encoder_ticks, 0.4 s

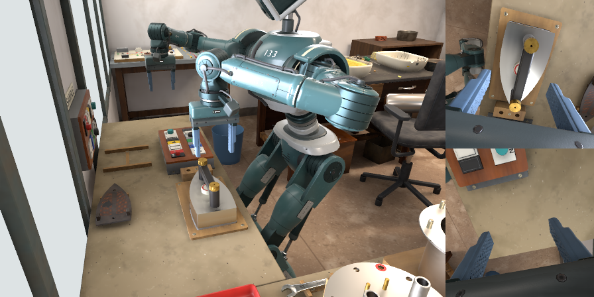R joints 91 65 -75 114 -83 104 -34, 401 -293 197, 2 0 -100, 99 -10 2, 75. L joints 101 66 -86 114 99 -100 -48, 399 297 195, 0 0 -100, 99 -11 0, 75. Torso joints 343. Base. Camera 649 979 560, -33 -83 -45, -93 37 0
3086,2789,1197,3350,1098,3234,1661,75,3193,2802,1065,3346,3178,905,1505,75,343,0,0,2048

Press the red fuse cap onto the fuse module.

done
